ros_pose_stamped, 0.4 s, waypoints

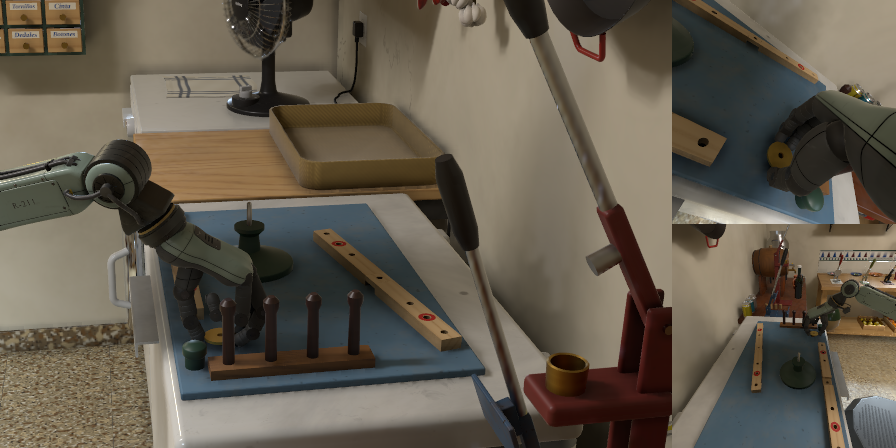R 587 -32 33, 0 0 -100, 99 12 0, 37, tips 20 27 148, 31 83 150, 8 84 149, -13 48 80. Base. Camera 758 -1337 681, -1 94 -35, 100 2 3
pose: {position: {x: 0.5867, y: -0.0318, z: 0.0327}, orientation: {x: 0.665, y: 0.747, z: 0.002, w: 0.001}}
gripper: {position: 0.0371}
thumb: {thumb_x: 0.0196, thumb_y: 0.0271, thumb_z: 0.1484}
index: {index_x: 0.0310, index_y: 0.0829, index_z: 0.1501}
middle: {middle_x: 0.0078, middle_y: 0.0836, middle_z: 0.1495}
ring: {ring_x: -0.0134, ring_y: 0.0484, ring_z: 0.0799}
base: {forward: 0.0000, left: 0.0000, turn_left: 0.000}

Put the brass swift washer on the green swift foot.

pose: {position: {x: 0.5867, y: -0.0318, z: 0.0329}, orientation: {x: 0.665, y: 0.747, z: 0.002, w: 0.001}}
gripper: {position: 0.0201}
thumb: {thumb_x: 0.0202, thumb_y: 0.0375, thumb_z: 0.1463}
index: {index_x: 0.0299, index_y: 0.0777, index_z: 0.1491}
middle: {middle_x: 0.0078, middle_y: 0.0808, middle_z: 0.1494}
ring: {ring_x: -0.0134, ring_y: 0.0484, ring_z: 0.0759}
base: {forward: -0.0001, left: 0.0000, turn_left: 0.000}
